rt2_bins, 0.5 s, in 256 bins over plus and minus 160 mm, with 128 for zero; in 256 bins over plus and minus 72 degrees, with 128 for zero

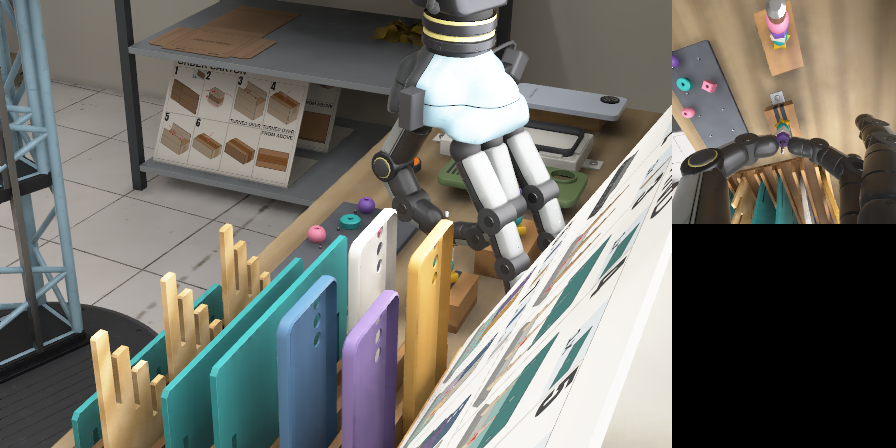R 779 98 83, 0 -1 -100, 100 4 0, 10, tips 0 -19 158, 30 100 174, 0 14 160, -30 101 174. Camera 1310 -550 531, -64 61 -47, 69 72 0

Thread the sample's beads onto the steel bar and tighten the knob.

0 126 128 158 128 128 129 221 128 125 128 128 141 120 128 132 128 128 141 119
